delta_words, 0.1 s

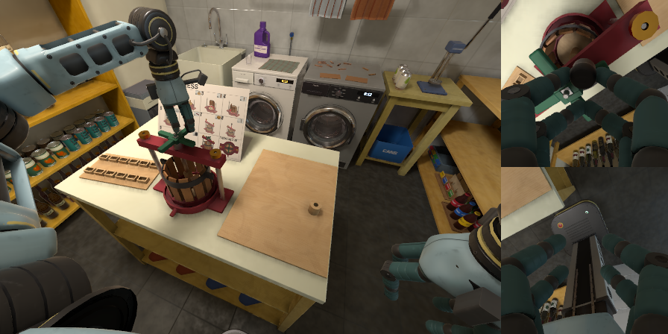R 231 315 64, 0 100 -1, 69 -1 -73, 34, tips 19 -25 131, 19 25 131, -19 25 131, -19 -26 131. L -186 294 456, 1 100 0, 48 0 -88, 18, tips 19 16 130, 19 -19 131, -19 -5 126, -19 5 126. Base. Head 21 44. Camera 1431, 0 70 71, 100 0 0

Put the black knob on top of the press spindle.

R right 0 open 1t500500500i500500499m500500500r500500500 L left 46 away 3 tipleft 1 close 15t500473486i499542472m500526481r500474482 B500500500
